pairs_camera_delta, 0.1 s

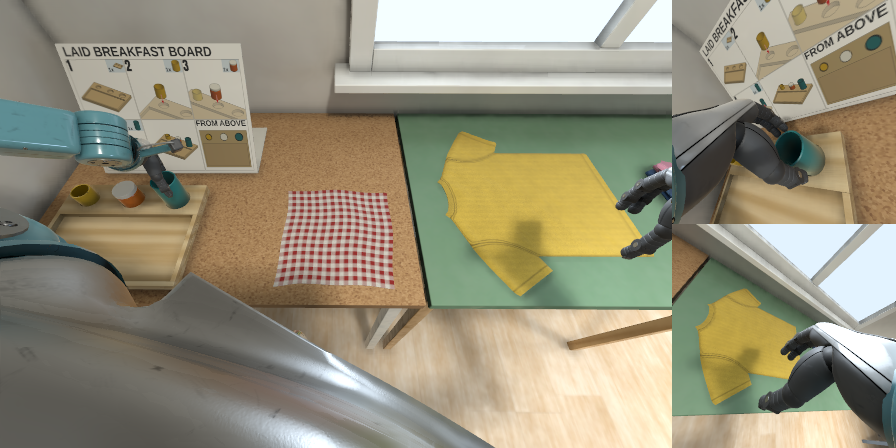R 418 3 391, 0 54 84, 47 -74 48, 72, tips 15 3 124, 21 90 126, 4 91 125. L -393 -101 627, 0 54 84, 55 71 -45, 68, tips 15 -5 124, 21 -88 126, 4 -88 125. Base. Head 28 57. Camera 572, 0 -54 -84

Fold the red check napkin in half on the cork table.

R: grip=-21 thumb thumb_x=+0 thumb_y=+12 thumb_z=+0 index index_x=+0 index_y=-11 index_z=+0 middle middle_x=+0 middle_y=-12 middle_z=+0 | L: position x=+0 y=-16 z=-24 grip=+1 thumb thumb_x=+0 thumb_y=+0 thumb_z=+0 index index_x=+0 index_y=+0 index_z=+0 middle middle_x=+0 middle_y=+0 middle_z=+0 | base forward=+0 left=+0 turn_left=+0.0
